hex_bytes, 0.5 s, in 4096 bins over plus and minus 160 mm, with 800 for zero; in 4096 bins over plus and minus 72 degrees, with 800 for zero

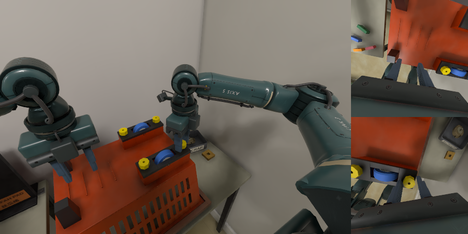R 21 347 357, -1 100 -1, 50 1 87, 37. L -213 296 219, 0 100 0, 82 0 57, 42. Base. Camera 663, 0 57 82, 100 0 0

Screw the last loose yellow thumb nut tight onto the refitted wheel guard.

8048077FD8028018B9CAD8008008008008008009EF800800800
